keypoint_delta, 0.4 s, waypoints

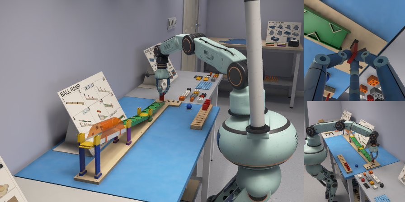R 71 606 2101, 3 100 -6, 32 5 95, 5, tips 0 -15 147, 6 5 146, -8 5 146. Base. Camera 679, 0 30 95, 100 -2 0

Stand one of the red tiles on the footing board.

R500516500503500505499499495t500504498i497497498m503498498 B500500500
